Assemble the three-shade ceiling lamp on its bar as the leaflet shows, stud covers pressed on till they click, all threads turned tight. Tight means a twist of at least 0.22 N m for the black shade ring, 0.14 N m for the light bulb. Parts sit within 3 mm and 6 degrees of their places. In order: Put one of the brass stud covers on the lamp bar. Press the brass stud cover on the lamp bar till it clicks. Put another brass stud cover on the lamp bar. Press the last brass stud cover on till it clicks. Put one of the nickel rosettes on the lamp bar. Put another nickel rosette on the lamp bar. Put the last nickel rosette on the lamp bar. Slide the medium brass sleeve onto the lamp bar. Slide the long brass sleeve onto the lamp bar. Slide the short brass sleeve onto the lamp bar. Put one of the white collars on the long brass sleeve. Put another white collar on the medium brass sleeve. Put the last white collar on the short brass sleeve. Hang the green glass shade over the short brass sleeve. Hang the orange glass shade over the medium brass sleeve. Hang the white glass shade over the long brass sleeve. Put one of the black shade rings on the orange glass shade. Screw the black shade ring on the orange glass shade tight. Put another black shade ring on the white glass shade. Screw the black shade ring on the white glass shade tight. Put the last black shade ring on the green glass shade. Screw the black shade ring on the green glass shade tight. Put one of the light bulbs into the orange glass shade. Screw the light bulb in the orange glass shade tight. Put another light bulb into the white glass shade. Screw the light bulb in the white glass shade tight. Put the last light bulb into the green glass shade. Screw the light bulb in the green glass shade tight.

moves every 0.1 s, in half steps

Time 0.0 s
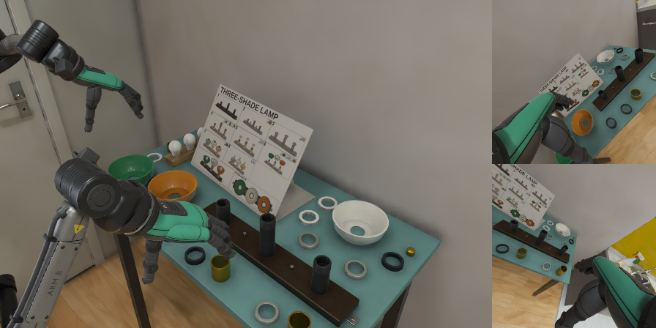C535 R475615356500600500584500554096t515488623i521606624m504606625r487607622l472604602e416627299 L424609453499600500416499446096t515512623i521394624m504394625r487393622l472396602e343582497

hold
R500492500 L500492500
R500482500e500476490 L500482500
R500464500e498450476 L500464500
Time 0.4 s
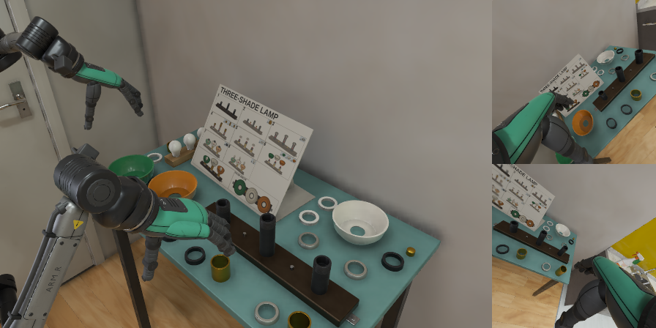C535 R475613356500600500584500554096t515488623i521606624m504606625r487607622l472604602e416626298 L424606453499600500416499446096t515512623i521394624m504394625r487393622l472396602e343581497

R500446500e505436481 L498446500
R498432500e513440496 L498432500
R498420500e519438507 L498422498
R500418500e523448516 L500420500
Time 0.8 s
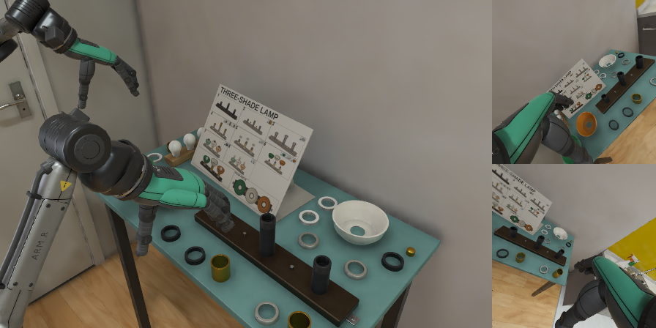C535 R475599356500600500584500554096t515488623i521606624m504606625r487607622l472604602e418613296 L424592453499600500416499446096t515512623i521394624m504394625r487393622l472396602e344576494

R502424500e527460526 L500424500
R500434502e525466528 L500434500e496460478
R500452500e518474521 L500454500e491464483
R498470500e510484513 L498472500e492476489
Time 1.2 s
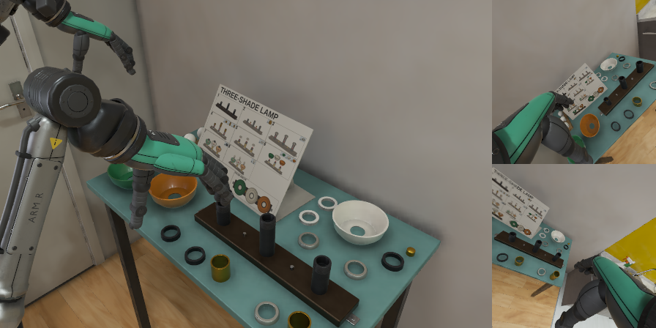C535 R475587355500600500584500554096t515488623i521606624m504606625r487607622l472604602e423606301 L424581453499600500416499445096t515512623i521394624m504394625r487393622l472396602e343568490

R500484500 L498484498e495488495
hold
hold
hold
L500500502 B501499500
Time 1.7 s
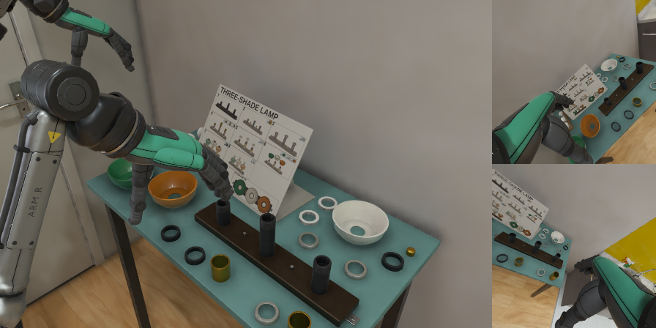C535 R475586356500600500584500554096t515488623i521606624m504606625r487607622l472604602e424605302 L424579453499600500416499446096t515512623i521394624m504394625r487393622l472396602e343567489

B504495502
B509489505
B516482507
B522476509
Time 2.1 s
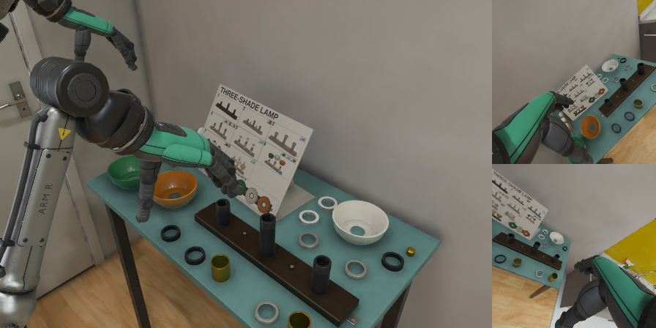C535 R479585356501600500584499555096t515488623i521606624m504606625r487607622l472604602e430605302 L426579453500600500417500445096t515512623i521394624m504394625r487393622l472396602e347567488

B527469512
B531464515
B536459517
L502500498 B539456518
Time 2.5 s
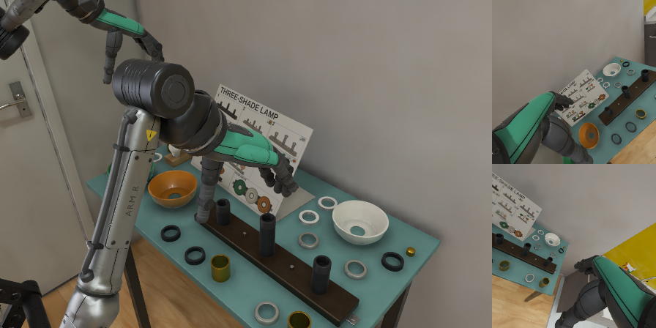C535 R500586357500600500581499558096t515488623i521606624m504606625r487607622l472604602e451605301 L443579452499600500419499441096t515512623i521394624m504394625r487393622l472396602e361567483

B542453519
B544451519
B545450520
B545450520
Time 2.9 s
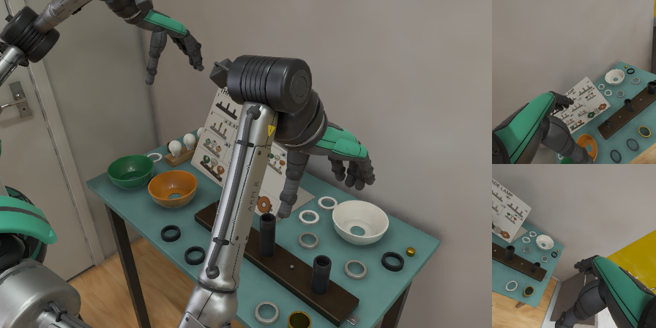C535 R523586359500600500579499562096t515488623i521606624m504606625r487607622l472604602e481605301 L462580451499600500422499438096t515512623i521394624m504394625r487393622l472396602e381567478

B544451520
B542452519
B540455518
B537459517
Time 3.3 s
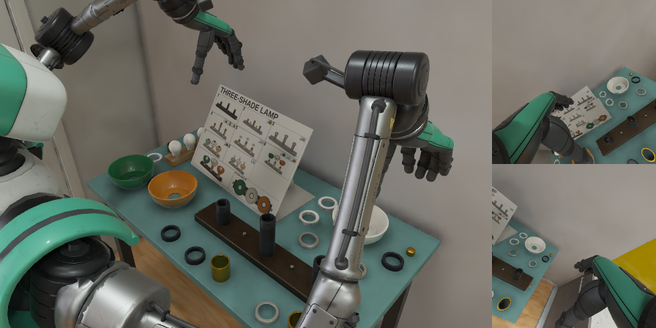C535 R551586363500600500575500566096t515488623i521606624m504606625r487607622l472604602e511605303 L485580452499600500425499433096t515512623i521394624m504394625r487393622l472396602e401567474

B532463515
B527469513
B522475510
B517481507
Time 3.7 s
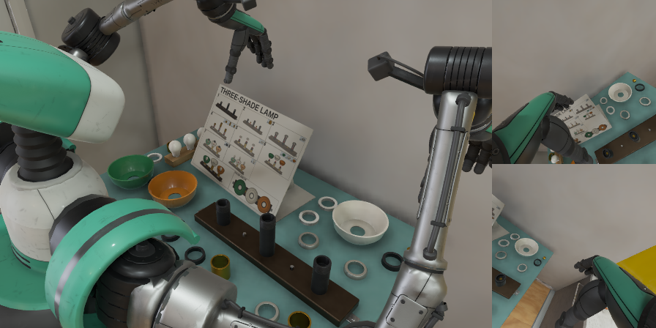C535 R572587367500600500572500569096t515488623i521606624m504606625r487607622l472604602e531605305 L502580453499600500428499430096t515512623i521394624m504394625r487393622l472396602e415567472

B510487505
B505494502
hold
hold
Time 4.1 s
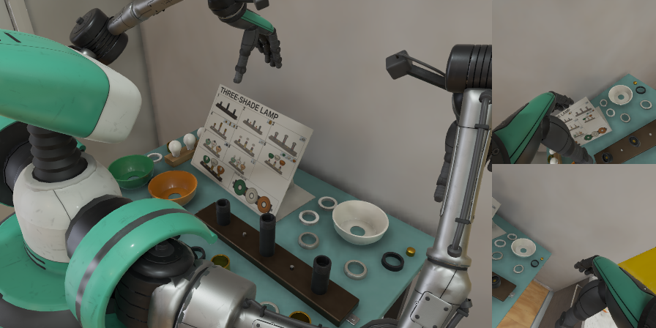C535 R576586368500600500571500570096t515488623i521606624m504606625r487607622l472604602e536605305 L505580453499600500429499430096t515512623i521394624m504394625r487393622l472396602e418567471

hold
hold
hold
hold
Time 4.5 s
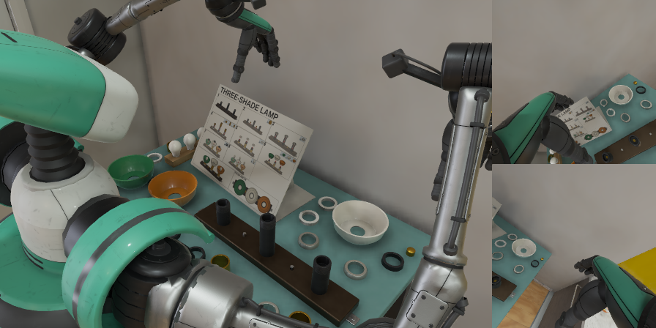C535 R575586368500600500571500570096t515488623i521606624m504606625r487607622l472604602e536605305 L505580453499600500429499430096t515512623i521394624m504394625r487393622l472396602e418567471

hold
hold
R498500500 L498500500
R500508500e503512506 L500508500e502510502
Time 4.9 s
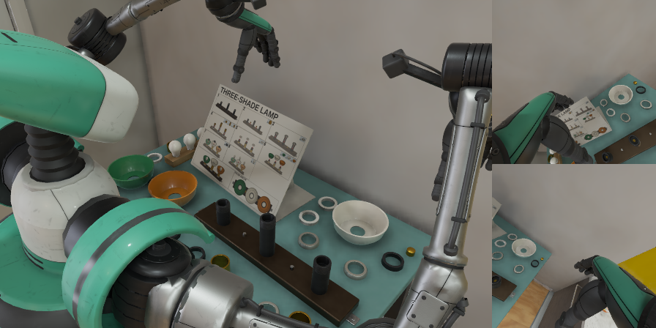C535 R575586368500600500571500570096t515488623i521606624m504606625r487607622l472604602e536605305 L505580453499600500429499430096t515512623i521394624m504394625r487393622l472396602e418567471

R502524502e506530509 L502524502e505526505
R502542502e508546511 L502540502e507542507
R502552502e507554507 L503552504e508552509
R500558502e507560507 L500558502e508558511
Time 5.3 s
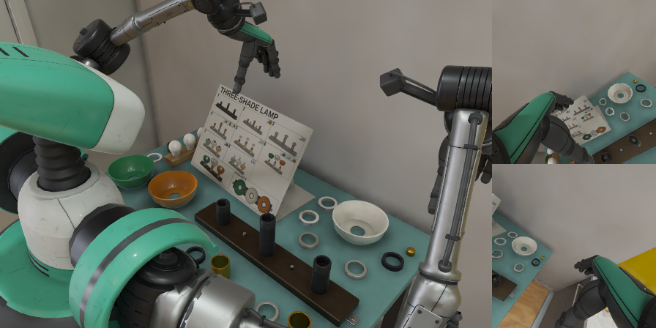C535 R576594368500600500571500570096t515488623i521606624m504606625r487607622l472604602e536613306 L505587453499600500429499430096t515512623i521394624m504394625r487393622l472396602e419574473

R500556502e507558507 L500556502498500500500e508558513
R500548500e507552507 L500548500e510550511
R500538500498500500500e508544509 L500538500e509542507
R500538498e507542507 L500538498e507542507
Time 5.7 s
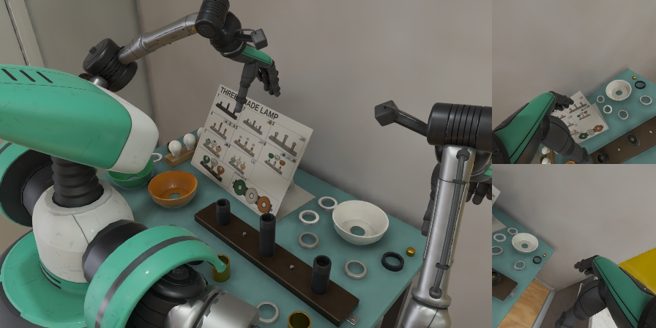C535 R576604368500600500571500570096t515488623i521606624m504606625r487607622l472604602e538624307 L505598454499600499429498430096t515512623i521394624m504394625r487393622l472396602e421585475

R498542500e507548507 L498542498e510546509
R498540500e507548507 L498540500e510546509
R500538500e510548509 L498538500e510544509
R499532496502500500500e510546511 L498534498e511544506
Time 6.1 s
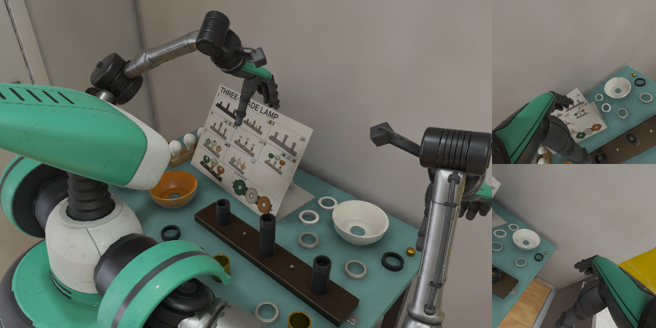C535 R576613368500600499571500570096t515488623i521606624m504606625r487607622l472604602e539633309 L505606454499600499429499430096t515512623i521394624m504394625r487393622l472396602e422595477

R497520496e512538514 L497520496502500500500e511534504
R495506497 L497504494
L497496496
hold
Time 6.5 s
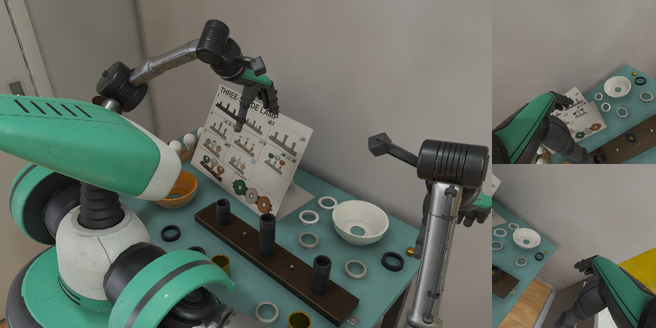C535 R575615368500600500571499570096t515488623i521606624m504606625r487607622l472604602e541638310 L505608453499600500429499430096t515512623i521394624m504394625r487393622l472396602e424599478

hold
hold
R502500502
Ri499500500m500490500r500497501
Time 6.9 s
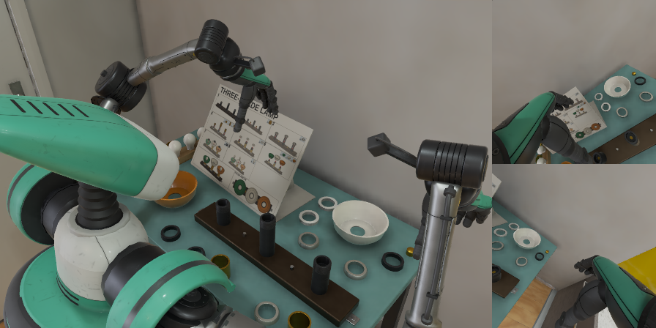C535 R575615368500600500571500570096t515488623i521606624m504606625r487607622l472604602e541638310 L505609453499600500429499430096t515512623i521394624m504394625r487393622l472396602e424599478

Ri497500500m500466493r500476499l501488505
Ri495500500m501445471r501442481l505457504
Ri495500500m502451457r502440455l507437480
Rm502473462r502462451l505450456
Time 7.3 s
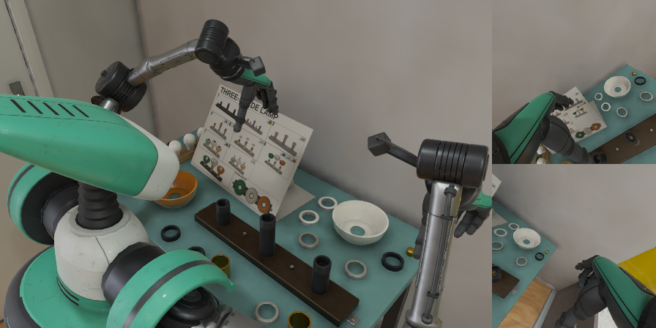C535 R575615368500600500571500570075t515488623i517605624m505551599r488550603l476560605e541638310 L505608453499600500429499430096t515512623i521394624m504394625r487393622l472396602e424599478

Rm501492480l503478458
Rm501497492r501499489
Rm500500494r501500497
Rr501500498l501500498
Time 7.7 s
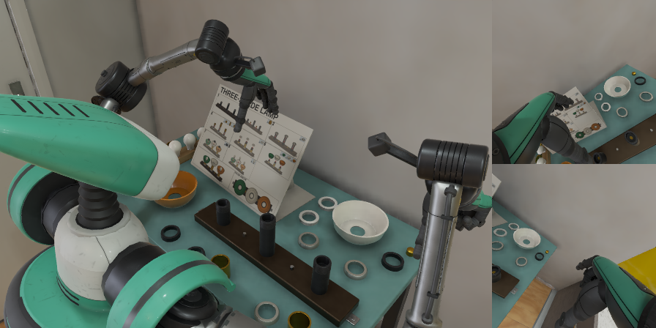C535 R575615368500600500571500570071t515488623i515605624m506543577r490539571l479538563e541638310 L505609453499600500429499430096t515512623i521394624m504394625r487393622l472396602e424599478

Rr500500498l500500498
Ri500498501r500501496l500501497
R503506506t500506502i500488502e497500492
R507512515500496500500t500511501i500483501e493496485
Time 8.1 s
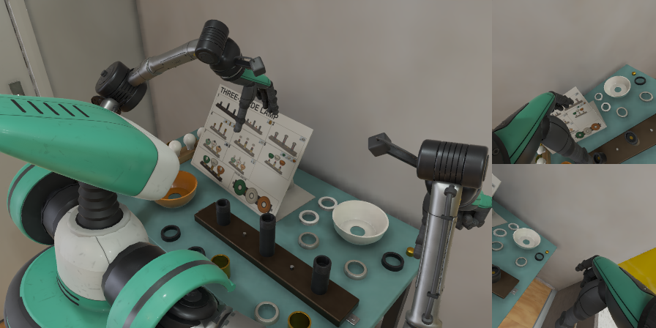C535 R576616369500600500571500570065t515490624i515597626m506544574r490540567l479539560e541638310 L505609453499600500429499430096t515512623i521394624m504394625r487393622l472396602e424599478

R513526532500492500500t500511501e493494485
R520538549500490500500t500511500i500490500e497496492
R529556564500486500500t500511500i500489500e504514510
R535566575502484500500t500512500i500487500e511524529
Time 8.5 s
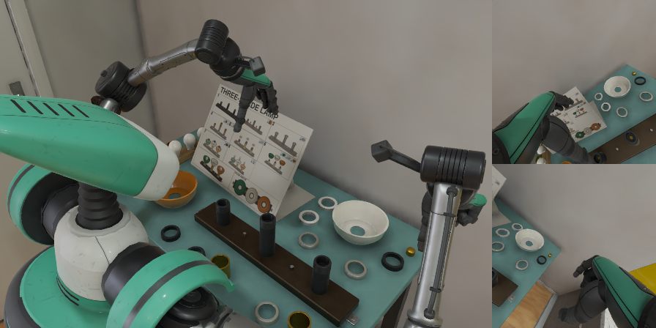C535 R580624379500600500565500576042t515506625i515581625m506544574r490540566l479539560e540638309 L505609453499600500429499430096t515512623i521394624m504394625r487393622l472396602e424599478

R538574583502482500500t500511500i500489500e515530540
R538576585500482500500t500510500i500495500
R536580583500482500500t500510500i500497500
R536580581502484500500t500509499i501489498m500500499r500500499l500500499
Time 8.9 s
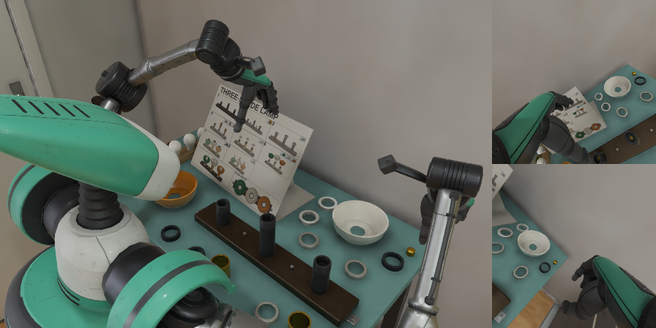C535 R587638394499600500556501583027t515517625i515574625m506544574r490540566l479539560e543644319 L505609453499600500429499430096t515512623i521394624m504394625r487393622l472396602e424599478

R535582579502484498500t500499500i500499500m500500501r499500500
R535582577502484498500t500501500m500500501
R533584578500484498500m500500501
R533586576500484498500l500500501
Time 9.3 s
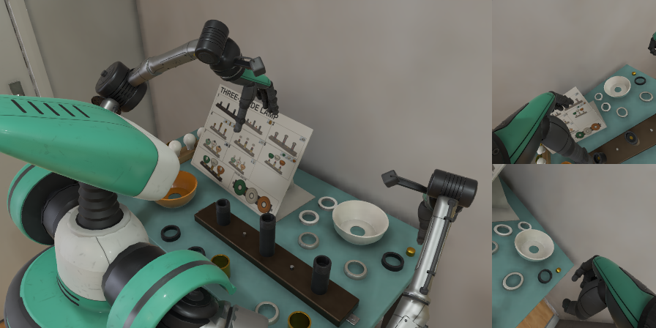C535 R595655410499600500546501589023t515520624i515572625m506544575r490540566l479539559e545650329 L505609453499600500429499430096t515512623i521394624m504394625r487393622l472396602e424599478

R533588576502484498500r501500500
R534588573502484500500
R533588574502484500500
R532588572502486498500
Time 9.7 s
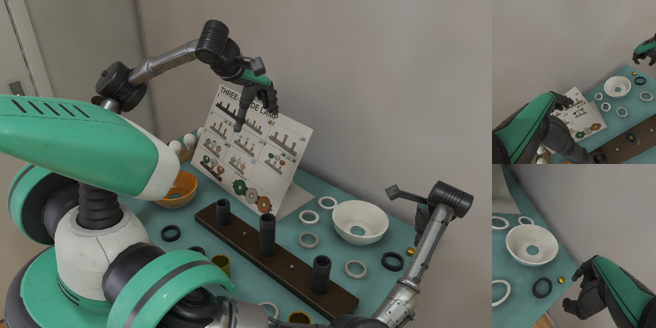C535 R603675426499600500535500594023t515521624i515573625m506544575r490540566l478539560e545655343 L505609453499600500429499430096t515512623i521394624m504394625r487393622l472396602e424599478

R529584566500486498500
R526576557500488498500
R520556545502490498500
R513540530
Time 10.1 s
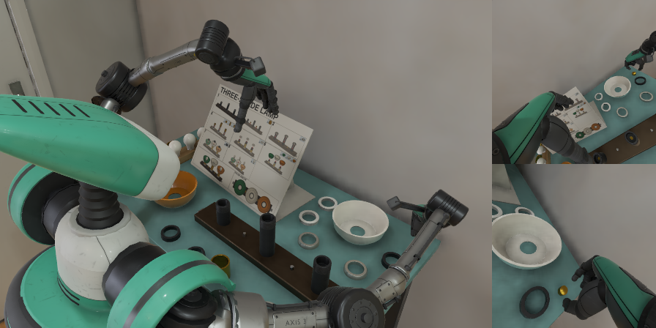C535 R608689437499600500527501596023t515521624i515573625m506544575r491540566l478539560e543655357 L505609453499600500429499430096t515512623i521394624m504394625r487393622l472396602e424599478

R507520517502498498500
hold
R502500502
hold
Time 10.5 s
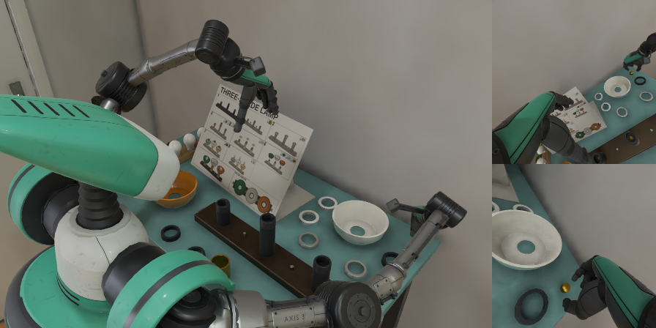C535 R608691438500600500527500596023t515521624i515573625m506544575r491540566l478539560e542654360 L505609453499600500429499430096t515512623i521394624m504394625r487393622l472396602e424599478

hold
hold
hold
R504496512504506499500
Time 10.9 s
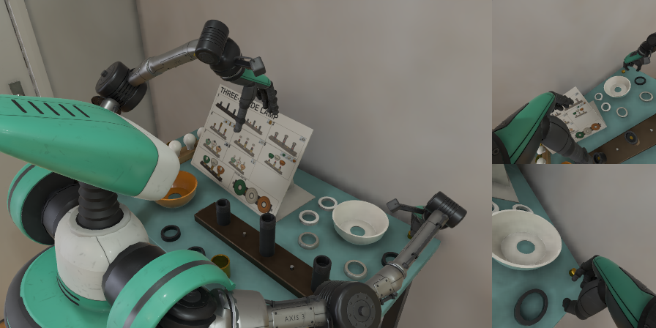C535 R608691439500600500527500596023t515521624i515573625m506544575r491540566l478539560e542654361 L505609453499600500429499430096t515512623i521394624m504394625r487393622l472396602e424599478

R510492525508514497500
R515492544513524494500
R519494552517530493500
R516496548515528493500
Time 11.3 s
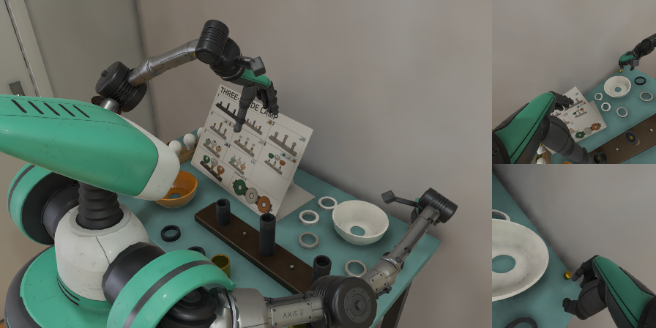C535 R611690446503600508540491591023t515521624i515573625m506544575r491540566l478539560e541654364 L505609453499600500429499430096t515512623i521394624m504394625r487393622l472396602e424599478

R512498537511522494500
R508500521507514495500
hold
hold
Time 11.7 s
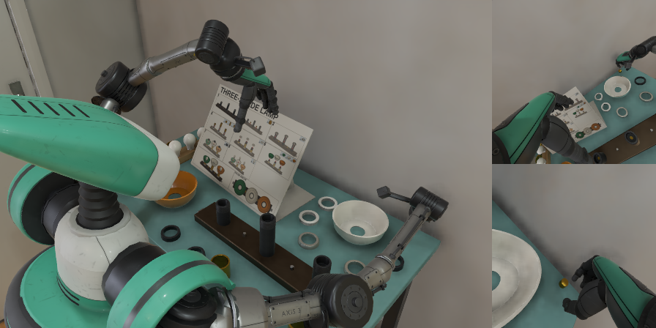C535 R613690452507599513550485586023t515521624i515573625m506544575r491540566l478539560e540655366 L505609453499600500429499430096t515512623i521394624m504394625r487393622l472396602e424599478

hold
R500498502500506502500 L489508508502504498500e479500510
R503498504501516506500 L477520520503508495500e455506522
R503496506502530510500 L460540537505512493500e431522536
